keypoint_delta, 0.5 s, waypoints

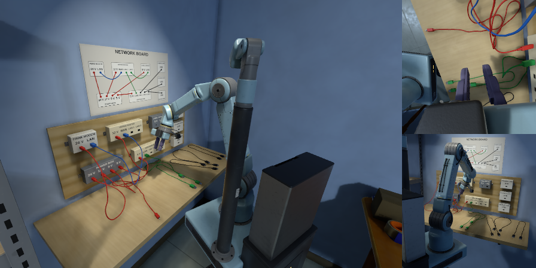R -192 419 858, -24 91 -34, -78 2 62, 23. Base. Camera 1496, 2 36 93, 100 -6 0

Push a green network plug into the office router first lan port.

R526565555573499507554498452 B500500500
